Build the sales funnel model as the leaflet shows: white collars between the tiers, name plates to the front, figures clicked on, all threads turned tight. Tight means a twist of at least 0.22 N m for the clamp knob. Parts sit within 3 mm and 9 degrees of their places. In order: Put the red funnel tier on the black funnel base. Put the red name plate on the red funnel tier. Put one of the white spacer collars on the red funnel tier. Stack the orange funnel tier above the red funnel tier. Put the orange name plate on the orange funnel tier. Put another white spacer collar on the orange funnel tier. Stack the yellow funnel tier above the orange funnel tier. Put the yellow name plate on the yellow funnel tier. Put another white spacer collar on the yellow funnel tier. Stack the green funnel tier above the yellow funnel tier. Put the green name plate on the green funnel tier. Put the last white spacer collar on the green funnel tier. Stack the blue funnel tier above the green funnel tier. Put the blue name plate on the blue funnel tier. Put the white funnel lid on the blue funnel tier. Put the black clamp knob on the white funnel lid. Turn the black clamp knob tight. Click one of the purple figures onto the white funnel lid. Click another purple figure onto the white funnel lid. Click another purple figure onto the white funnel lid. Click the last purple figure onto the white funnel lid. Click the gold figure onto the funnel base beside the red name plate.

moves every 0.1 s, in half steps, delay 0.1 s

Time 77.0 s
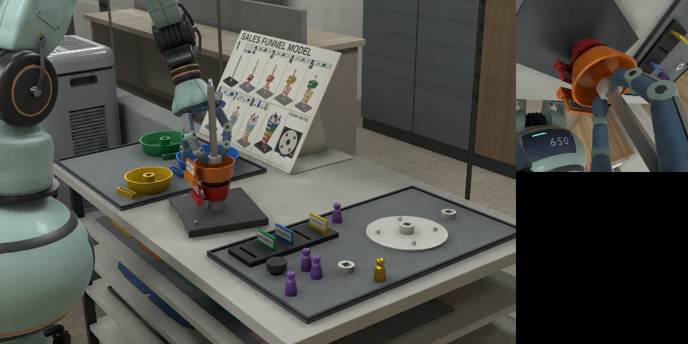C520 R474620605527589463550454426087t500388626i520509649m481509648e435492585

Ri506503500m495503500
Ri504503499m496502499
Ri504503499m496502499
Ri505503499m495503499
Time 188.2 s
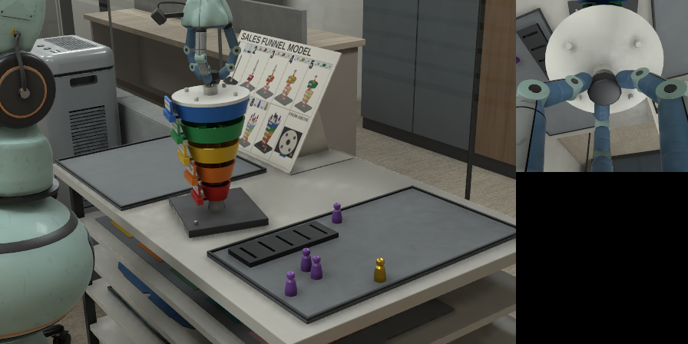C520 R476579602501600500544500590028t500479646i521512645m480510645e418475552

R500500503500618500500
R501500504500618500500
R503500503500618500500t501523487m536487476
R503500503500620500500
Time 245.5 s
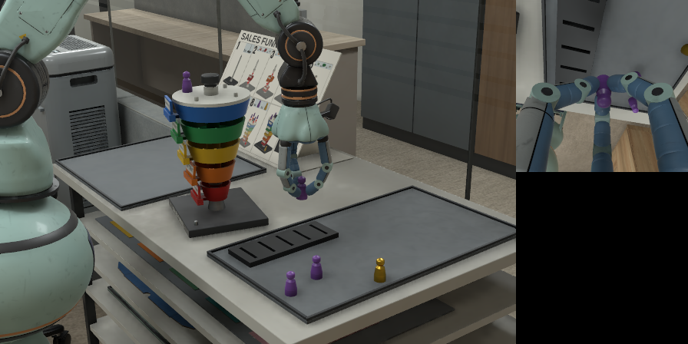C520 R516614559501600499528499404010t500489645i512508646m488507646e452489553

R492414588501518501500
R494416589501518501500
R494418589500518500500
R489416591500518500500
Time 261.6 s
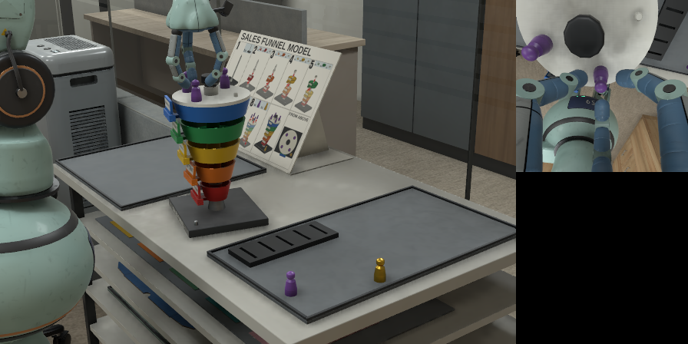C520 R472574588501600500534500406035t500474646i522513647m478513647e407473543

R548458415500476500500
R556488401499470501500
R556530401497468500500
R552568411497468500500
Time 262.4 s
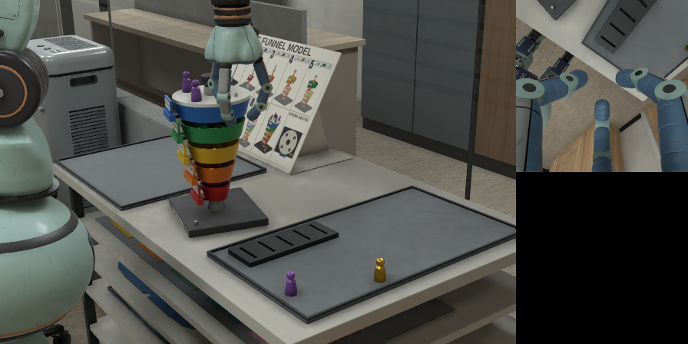C520 R492590551500600501570501428035t500474646i522513647m478513647e423476547

R542596423499472499500
R542598423499472499500
R542598423499470499500
R542596423497470497500
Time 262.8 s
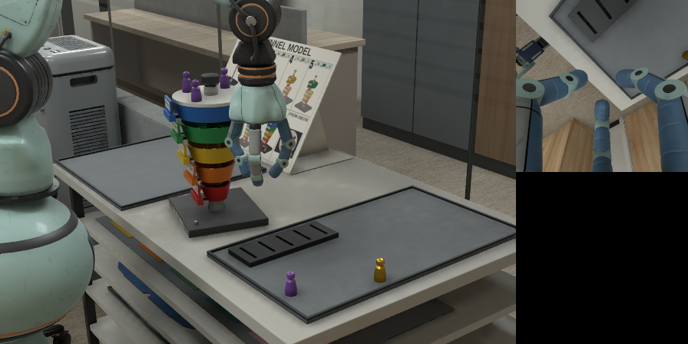C520 R501611535499600501583501445035t500474646i522513647m478513647e444483543

R541592425497472497500
R536586432499474499500
R528568446499480499500
R520548463499486499500
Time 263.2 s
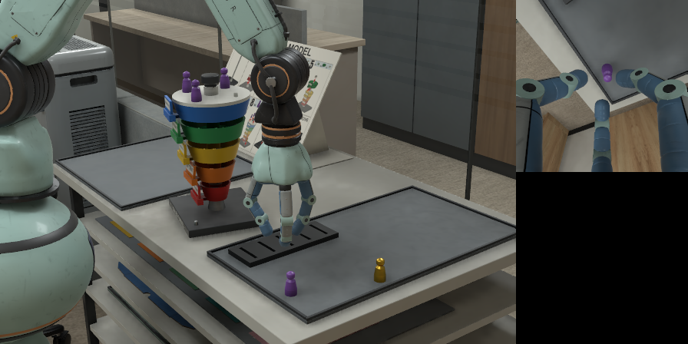C520 R509628521500600500592500461035t500474646i522513647m478513647e461495536

R510526482499492499500
hold
hold
R499500499
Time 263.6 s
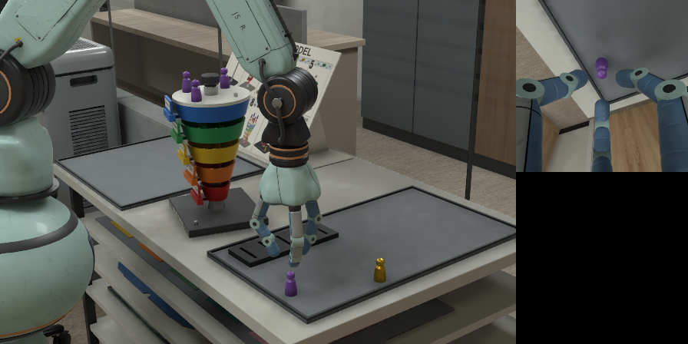C520 R510631518500600500593500465035t500474646i522513647m478513647e464497534

R500504500
R500516500
R501530499
R500544497
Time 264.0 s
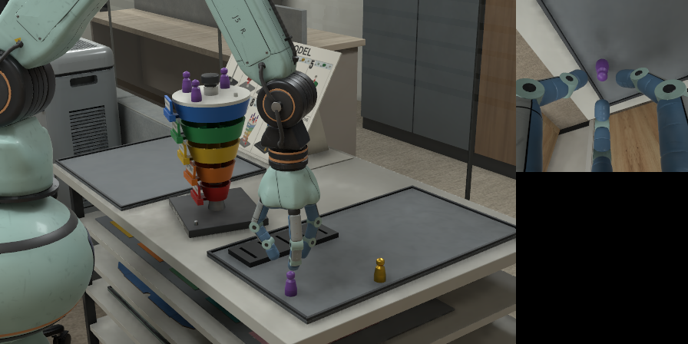C520 R511635518500600500593500464035t500474646i522513647m478513647e466499534

R499552499
R500546500
R500534500
R499520501
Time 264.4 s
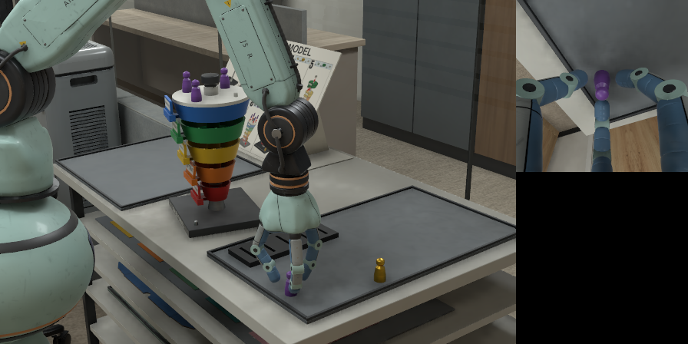C520 R510644518500600500593500464035t500474646i522513647m478513647e471505532

hold
R500500500
hold
Rt500504501i495497500m505497500
hold
Rt500504501i495497500m505497500
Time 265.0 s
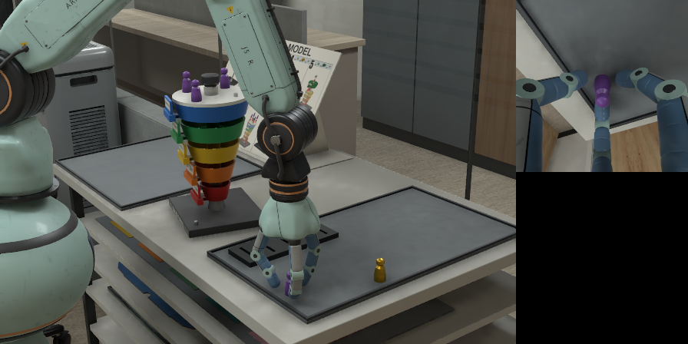C520 R510645518500600500593500464031t500476647i520512647m480512647e472506532

Rt500506500i495497500m505497500
Rt500506500i495497500m505497500
Rt500506499i495497499m505497499
Rt500506499i495497499m505497499
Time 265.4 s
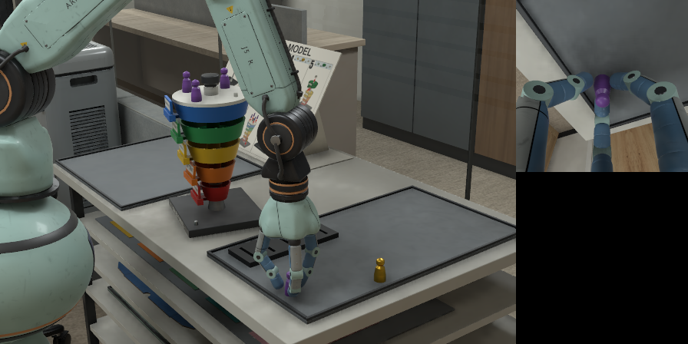C520 R510645518500600500593500464018t500483647i514508647m486508647e472506532

Rt500506500i499499500m501499500
Rt500510495i486492492m514492492
Rt500520488i474485481m526485481
Rt500527481i465479469m535479469
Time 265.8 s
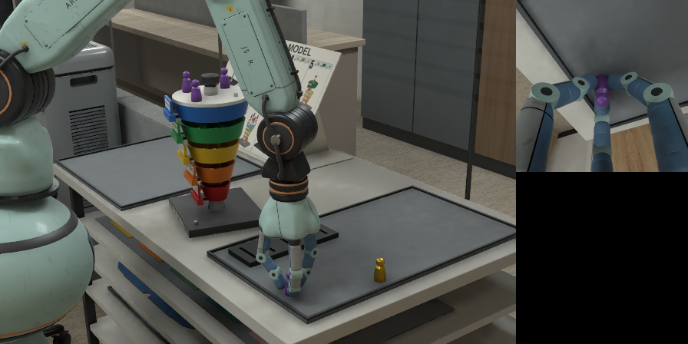C520 R510645518500600500593500464013t500486647i512508647m488507647e472506532

Ri467480471
Rm533481471
hold
hold
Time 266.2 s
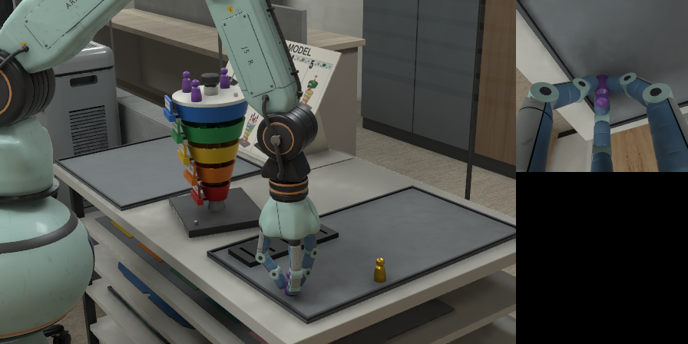C520 R510645518500600500593500464011t500487646i511507646m488507646e472506532

R500472500
R499444504500498500500
R493418524500494500500
R486404548500488500500
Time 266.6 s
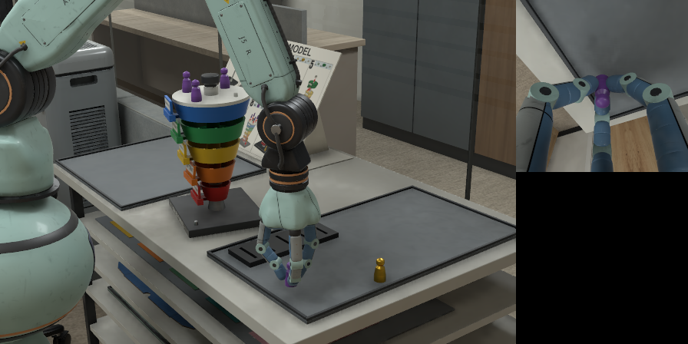C520 R510637519501600500594499465011t500487646i511507646m488507646e465498535

R482402572500480500500
R478408588501476501500
R474410595501474501500
R474410595501474501500
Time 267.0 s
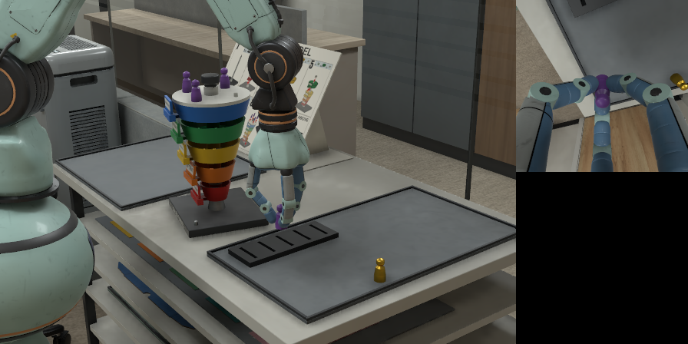C520 R506616535501600500598499480010t500487646i511507646m488507646e448486544

R475410596501472501500
R475410596501472501500
R475412596501474501500
R475414596501474501500
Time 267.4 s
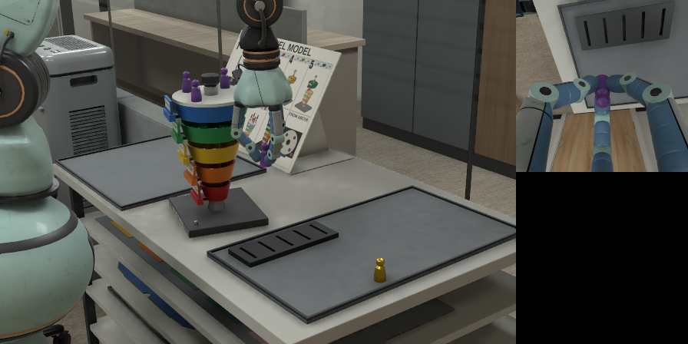C520 R500597555501600500600499500010t500487646i511507646m488507646e431478549

R475420602500474503500
R474430609501474501500
R472448610501474501500
R472462610501474501500
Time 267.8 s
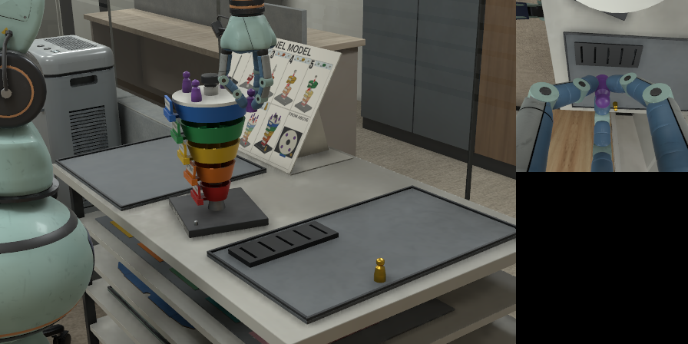C520 R494581577501600500598499519010t500487646i511507646m488507646e422476551

R478478591501480501500
R483490565503486503500
R492498534
R499500513
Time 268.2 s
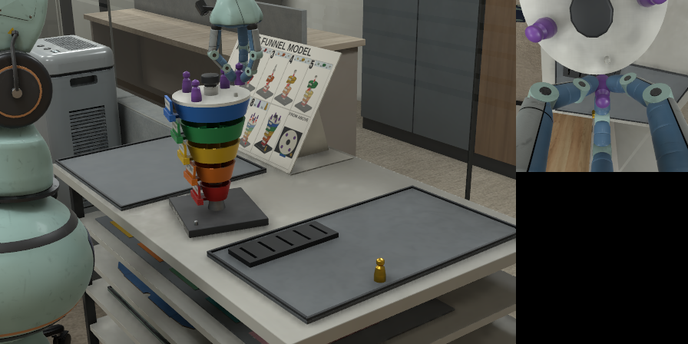C520 R490576594500600500595500532010t500487646i511507646m489507646e423476553

hold
Rt500525483i467481471m534482471
R499502501
R496512504500498497500
